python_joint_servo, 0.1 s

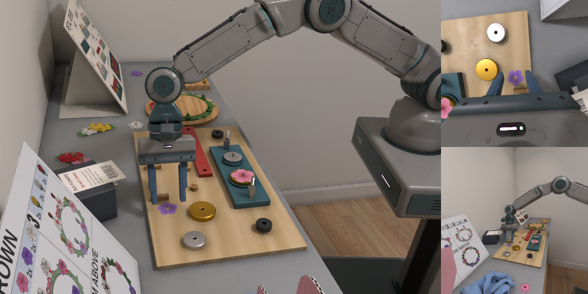R joints -13 57 6 64 18 59 85, 678 252 48, -7 34 -94, 98 20 0, 47. Torso joints 478. Camera 639 969 586, -7 -86 -50, -100 4 7
arm.servo_j([-0.220, 0.991, 0.098, 1.123, 0.323, 1.029, 1.475])
arm.gripper.move(0.047)
torso.move(0.478)

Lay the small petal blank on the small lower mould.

arm.servo_j([-0.219, 0.998, 0.098, 1.126, 0.324, 1.021, 1.471])
